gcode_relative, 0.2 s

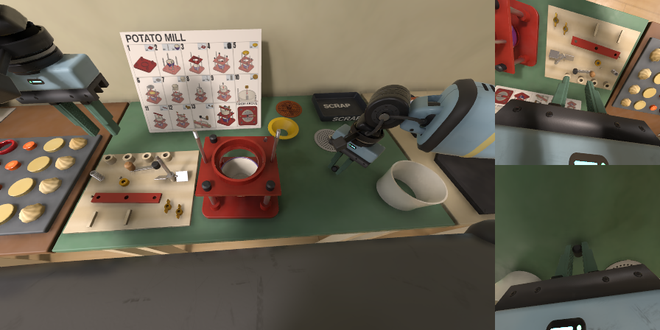R 448 -293 29, -6 9 -99, 81 58 0, 18. L 450 264 224, -1 -1 -100, 0 100 -1, 31. Base. Head -4 56. Camera 193 -5 453, 55 -4 -83, -7 -100 0

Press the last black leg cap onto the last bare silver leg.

T1 G91 G1 X0.3 Y-1.3 Z1.0 A7.0 B4.9 C-0.2 S0.0
